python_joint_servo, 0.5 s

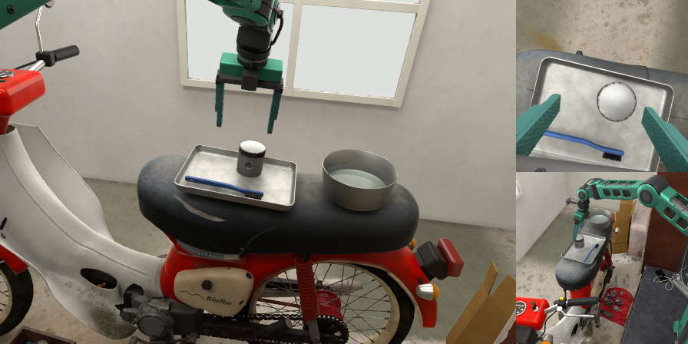R joints 25 63 0 52 -15 53 -12, 1063 -363 727, 23 7 -97, 1 -100 -7, 110. Camera 238 -408 1106, 85 1 -53, 4 -100 6
arm.servo_j([0.441, 1.106, 0.007, 0.899, -0.268, 0.922, -0.204])
arm.gripper.move(0.110)

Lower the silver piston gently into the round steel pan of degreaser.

arm.servo_j([0.461, 1.208, 0.009, 0.804, -0.269, 0.929, -0.223])
arm.gripper.move(0.094)
